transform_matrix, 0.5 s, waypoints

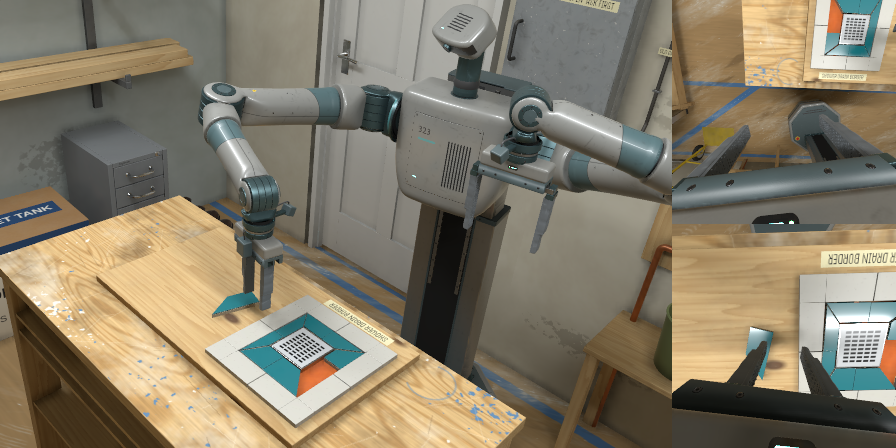R 632 -182 70, 0 0 -100, 35 94 0, 62. L 444 274 328, 0 0 -100, 0 -100 0, 128. Camera 1594 582 974, -74 -44 -50, -55 83 8
right matrix: -0.936 0.352 0.002 0.632 0.352 0.936 -0.001 -0.182 -0.002 0.000 -1.000 0.070; gripper: 0.062
left matrix: 1.000 0.000 -0.002 0.444 0.000 -1.000 -0.001 0.274 -0.002 0.001 -1.000 0.328; gripper: 0.128

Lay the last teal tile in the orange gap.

right matrix: -0.898 0.440 0.001 0.633 0.440 0.898 0.000 -0.241 -0.001 0.000 -1.000 0.054
left matrix: 1.000 0.000 -0.001 0.444 0.000 -1.000 0.001 0.274 -0.001 -0.001 -1.000 0.328
